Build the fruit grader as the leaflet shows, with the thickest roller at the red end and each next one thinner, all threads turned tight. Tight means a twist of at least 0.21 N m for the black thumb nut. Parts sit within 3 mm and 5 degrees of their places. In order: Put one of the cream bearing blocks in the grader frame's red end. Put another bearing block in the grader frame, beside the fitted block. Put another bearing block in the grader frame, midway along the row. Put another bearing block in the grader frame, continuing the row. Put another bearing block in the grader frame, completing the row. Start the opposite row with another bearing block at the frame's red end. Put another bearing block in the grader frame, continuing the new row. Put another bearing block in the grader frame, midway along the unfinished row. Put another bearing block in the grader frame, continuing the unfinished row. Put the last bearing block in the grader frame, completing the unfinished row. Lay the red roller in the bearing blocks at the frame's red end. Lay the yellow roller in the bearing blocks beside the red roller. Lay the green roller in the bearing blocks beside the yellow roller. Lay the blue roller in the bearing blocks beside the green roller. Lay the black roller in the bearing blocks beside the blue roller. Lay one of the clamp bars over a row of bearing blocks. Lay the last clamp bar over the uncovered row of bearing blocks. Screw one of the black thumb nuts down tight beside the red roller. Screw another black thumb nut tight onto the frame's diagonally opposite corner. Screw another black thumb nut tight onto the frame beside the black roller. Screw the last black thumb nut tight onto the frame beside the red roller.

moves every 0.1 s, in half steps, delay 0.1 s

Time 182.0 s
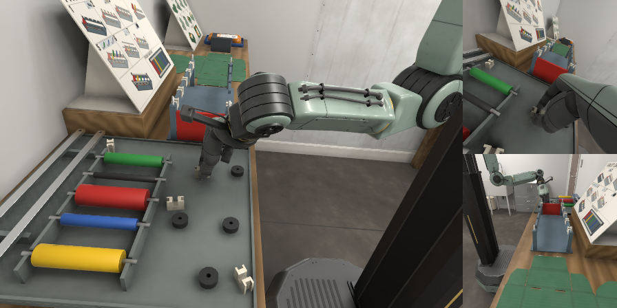C534 R490592374471596500496499600000t519542648i522570650m508552585r487548575e591545376

R493430540501468502500m500500496r500501497
R492446562501462502500t501506498i501494498m500500496r500501497
R491460574501458502500t502508497i501492497m500500496r500501497
R489472575501458502500t502510497i501491497m500501497r500501497
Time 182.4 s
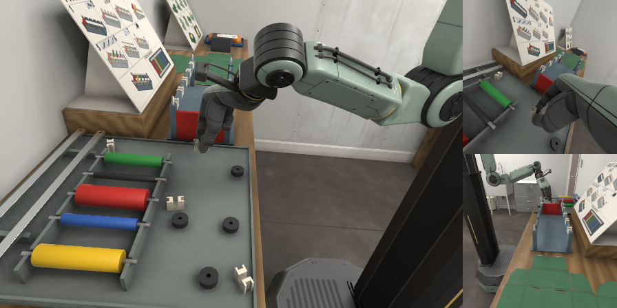C534 R488578382471596493474499597000t519542648i522570650m508552580r487549571e597545379

R490482568501460502500t501511497i501490497m500501498r500501498
R491488565502462504500t501511497i501489497m500501498r500502498
R494490566503462503500i502489496m500501499
R497488564503462503500t502511497
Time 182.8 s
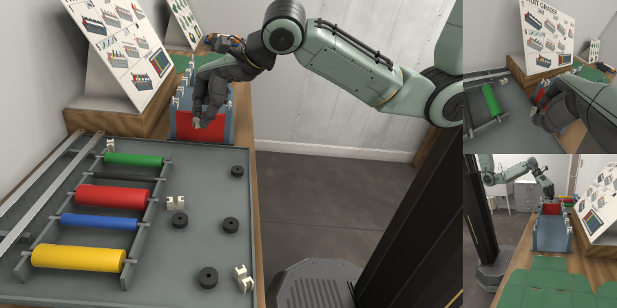C534 R486573397474595485445499584000t519543648i521570650m508553576r487551568e603545379

R499488564502462504500i502489496
R502488565501462502500
R510488563501462502500
R518488562501462502500
